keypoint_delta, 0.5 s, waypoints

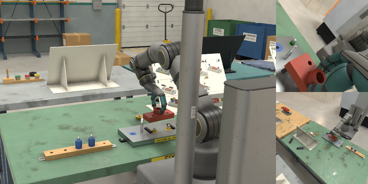R 95 470 1376, 5 100 -7, 63 -9 -77, 31, tips 15 16 105, 21 60 105, 4 60 106. Base. Camera 578, 1 28 96, 100 -2 0

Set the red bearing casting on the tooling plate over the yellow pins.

R509519491510500488483502506t501541481i497479493m500480492 B500500500
